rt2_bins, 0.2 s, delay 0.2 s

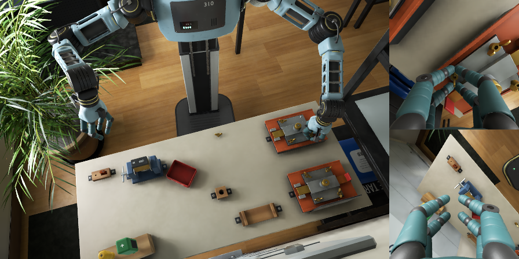R 492 -394 330, 31 -12 -94, -75 58 -32, 14, tips 19 -15 131, 19 15 131, -19 15 131, -19 -15 131. L 492 427 61, 0 0 -100, -53 -85 0, 0, tips 18 8 131, 19 -6 131, -19 -7 131, -19 7 131. Base. Camera 925 -53 1138, -44 -2 -90, 11 99 -7

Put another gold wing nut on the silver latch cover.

0 128 128 128 128 128 128 223 128 128 128 128 128 128 128 128 128 128 128 128 128 128 128 128 128 128 237 128 132 128 128 123 127 128 123 128 128 133 128 128 128 128
